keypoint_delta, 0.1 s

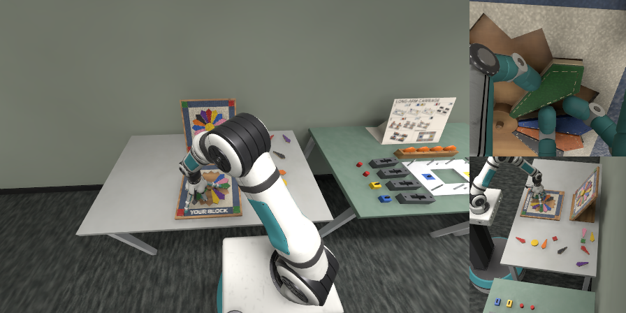R -185 771 401, 0 100 0, -67 0 74, 29, tips 0 -23 133, 104 -34 136, 13 19 133, -13 16 133, -108 -35 134. Base. Camera 797, 0 75 66, 100 0 0

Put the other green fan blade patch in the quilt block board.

R500501500497500503503500496t500501500i500500500m500499500r500499500l500500500 B500500500
